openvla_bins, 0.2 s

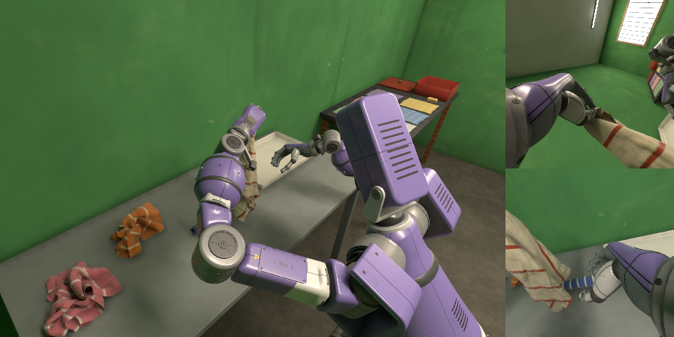R 103 -11 1181, -65 76 3, -54 -49 69, 44, tips 15 17 125, 21 77 125, 4 77 125, -12 77 122. L 1 -156 971, -6 -19 98, -61 78 11, 0, tips 15 -44 122, 21 -57 125, 4 -54 124, -12 -53 122. Base. Camera 1702, 5 -83 -56

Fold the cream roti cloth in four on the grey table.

126 128 128 128 125 126 104 128 129 128 128 127 128 128 128 128 128 126 128 128 128 127 127 127 150 0 128 128 128 128 128 128 128 128 128 128 128 128 128 128 128
